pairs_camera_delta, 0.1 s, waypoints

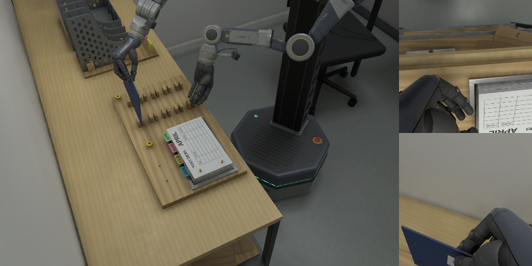R -240 -188 1306, 14 93 35, -90 27 -34, 0, tips 15 38 124, 20 50 125, 5 51 123, -13 49 121, -27 50 109. L -9 -121 1385, -44 85 -29, -18 -40 -90, 18, tips 15 -30 125, 21 -63 125, 4 -63 125, -13 -64 122, -27 -66 109. Base. Camera 1843, -3 -66 -75

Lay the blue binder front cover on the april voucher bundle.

R: position x=+1 y=+0 z=-2 thumb thumb_x=+3 thumb_y=+24 thumb_z=-10 index index_x=+0 index_y=-10 index_z=-5 middle middle_x=+0 middle_y=-2 middle_z=-1 ring ring_x=+1 ring_y=-3 ring_z=-1 little little_x=-1 little_y=-1 little_z=+0 | L: position x=+4 y=-3 z=-1 rotation rx=+0.0 ry=+0.0 rz=+0.0 grip=+2 thumb thumb_x=+0 thumb_y=+2 thumb_z=+0 index index_x=+0 index_y=-2 index_z=+0 middle middle_x=+0 middle_y=-2 middle_z=+0 ring ring_x=+0 ring_y=-2 ring_z=+0 little little_x=+0 little_y=-2 little_z=+0 | base forward=+0 left=+0 turn_left=+0.0
